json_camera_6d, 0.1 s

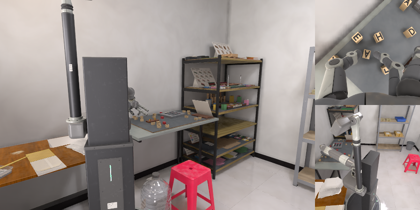R -229 90 1969, 14 75 65, 98 -2 -19, 33, tips 0 -29 176, 30 125 157, 0 27 178, -30 125 157. Base. Camera 491, -1 -99 -17
{"arm": {"position": [-0.229, 0.090, 1.969], "rotation": [0.128, -0.661, 0.739, 0.981, -0.024, -0.192], "gripper": 0.033, "thumb": [0.000, -0.029, 0.176], "index": [0.030, 0.125, 0.157], "middle": [0.000, 0.027, 0.178], "ring": [-0.030, 0.125, 0.157]}, "base": [0.000, 0.000, 0.000]}

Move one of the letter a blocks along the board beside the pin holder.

{"arm": {"position": [-0.229, 0.097, 1.970], "rotation": [0.127, -0.661, 0.740, 0.981, -0.025, -0.191], "gripper": 0.033, "thumb": [0.000, -0.029, 0.176], "index": [0.030, 0.124, 0.158], "middle": [0.000, 0.028, 0.178], "ring": [-0.030, 0.124, 0.158]}, "base": [0.000, 0.000, 0.000]}
